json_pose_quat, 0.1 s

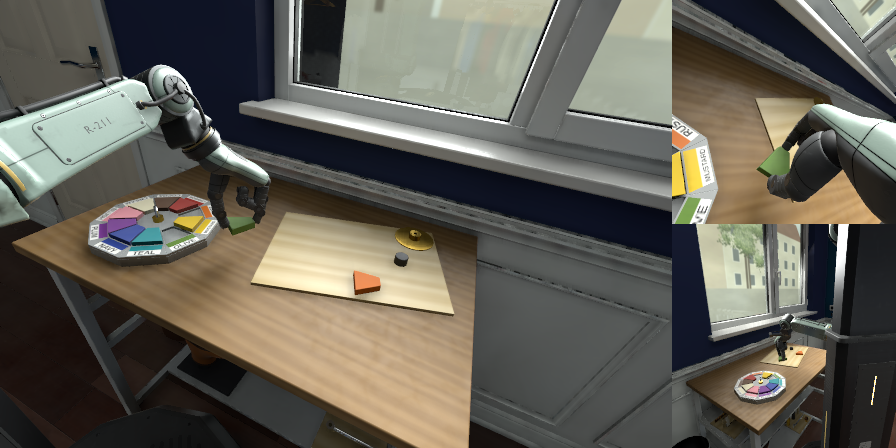R 345 228 92, -7 -7 -100, 98 17 -8, 30, tips 19 22 149, 19 88 150, 8 54 76, -14 52 67. Camera 295 -327 440, 37 76 -54, 92 -37 10
{"arm": {"position": [0.345, 0.228, 0.092], "rotation": [0.001, -0.643, -0.764, 0.050], "gripper": 0.030, "thumb": [0.019, 0.022, 0.149], "index": [0.019, 0.088, 0.150], "middle": [0.008, 0.054, 0.076], "ring": [-0.014, 0.052, 0.067]}}

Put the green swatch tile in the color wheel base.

{"arm": {"position": [0.327, 0.247, 0.092], "rotation": [-0.001, -0.526, -0.848, 0.062], "gripper": 0.015, "thumb": [0.020, 0.036, 0.147], "index": [0.021, 0.074, 0.147]}}
